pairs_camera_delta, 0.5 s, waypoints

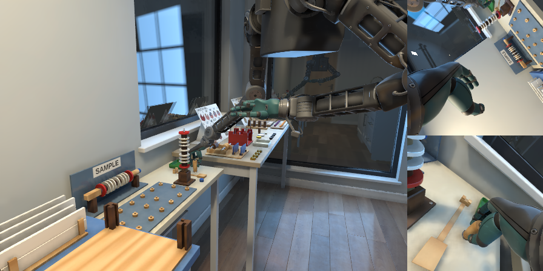R -50 172 1609, 0 97 23, -92 -9 39, 20, tips 15 28 124, 24 64 126, 6 63 125, -10 41 58. L 117 -75 923, -94 9 -33, 34 21 -92, 45, tips 15 -17 124, 24 -77 126, 7 -77 125, -10 -40 66. Base. Camera 557, 0 -98 -22

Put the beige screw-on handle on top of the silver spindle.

R: position x=-1 y=-42 z=-11 rotation rx=+0.0 ry=-15.0 rz=-3.3 grip=-15 thumb thumb_x=+2 thumb_y=+20 thumb_z=-7 index index_x=-2 index_y=-11 index_z=-3 middle middle_x=+0 middle_y=-9 middle_z=-4 ring ring_x=+0 ring_y=+0 ring_z=-1 | L: position x=+0 y=+0 z=+0 grip=-1 thumb thumb_x=+0 thumb_y=+0 thumb_z=+0 index index_x=+0 index_y=+0 index_z=+0 middle middle_x=+0 middle_y=+0 middle_z=+0 ring ring_x=+0 ring_y=+0 ring_z=+0 | base forward=+0 left=+0 turn_left=+0.0
